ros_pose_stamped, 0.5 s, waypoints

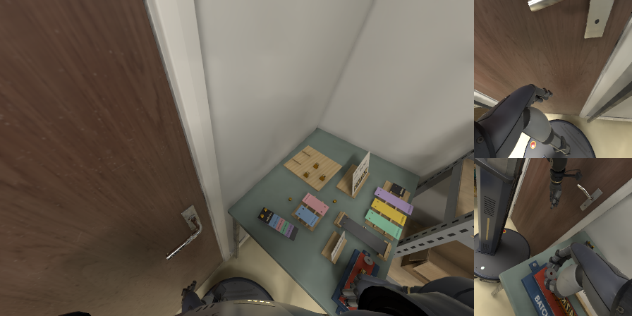R 114 -347 55, 2 3 -100, 33 94 3, 18, tips 15 29 124, 24 62 126, 6 63 125, -10 43 56, -22 42 50. L 166 87 -5, 29 -31 -91, -40 -90 18, 96, tips 15 12 123, 21 -106 124, 4 -106 125, -13 -107 122, -28 -104 102. Base. Camera 128 -5 695, 66 -4 -75, -7 -100 0
right_pose: {position: {x: 0.1136, y: -0.3472, z: 0.0552}, orientation: {x: 0.169, y: 0.985, z: 0.016, w: 0.005}}
right_gripper: {position: 0.0184}
right_thumb: {thumb_x: 0.0149, thumb_y: 0.0292, thumb_z: 0.1242}
right_index: {index_x: 0.0243, index_y: 0.0624, index_z: 0.1256}
right_middle: {middle_x: 0.0060, middle_y: 0.0629, middle_z: 0.1251}
right_ring: {ring_x: -0.0101, ring_y: 0.0433, ring_z: 0.0556}
right_little: {little_x: -0.0219, little_y: 0.0416, little_z: 0.0504}
left_pose: {position: {x: 0.1657, y: 0.0871, z: -0.0054}, orientation: {x: 0.959, y: -0.183, z: 0.176, w: 0.126}}
left_gripper: {position: 0.0960}
left_thumb: {thumb_x: 0.0151, thumb_y: 0.0120, thumb_z: 0.1231}
left_index: {index_x: 0.0211, index_y: -0.1056, index_z: 0.1242}
left_middle: {middle_x: 0.0040, middle_y: -0.1062, middle_z: 0.1253}
left_ring: {ring_x: -0.0126, ring_y: -0.1069, ring_z: 0.1215}
left_little: {little_x: -0.0281, little_y: -0.1044, little_z: 0.1022}
base: {forward: 0.0000, left: 0.0000, turn_left: 0.000}

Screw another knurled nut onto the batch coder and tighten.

right_pose: {position: {x: 0.1124, y: -0.3474, z: 0.0513}, orientation: {x: 0.174, y: 0.985, z: 0.015, w: 0.003}}
right_gripper: {position: 0.0041}
right_thumb: {thumb_x: 0.0159, thumb_y: 0.0439, thumb_z: 0.1204}
right_index: {index_x: 0.0229, index_y: 0.0555, index_z: 0.1234}
right_middle: {middle_x: 0.0059, middle_y: 0.0561, middle_z: 0.1227}
right_ring: {ring_x: -0.0103, ring_y: 0.0427, ring_z: 0.0558}
right_little: {little_x: -0.0215, little_y: 0.0416, little_z: 0.0503}
left_pose: {position: {x: 0.1665, y: 0.0871, z: -0.0056}, orientation: {x: 0.960, y: -0.180, z: 0.175, w: 0.126}}
